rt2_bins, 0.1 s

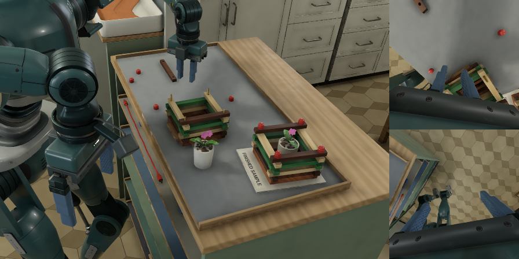R 367 -311 290, 0 0 -100, 0 -100 0, 110. L 302 362 122, 0 0 -100, 99 -17 0, 31. Base. Camera 651 -709 781, -22 76 -61, 95 31 5

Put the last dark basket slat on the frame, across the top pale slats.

0 128 128 128 128 128 128 0 118 141 128 128 127 144 184 128 128 128
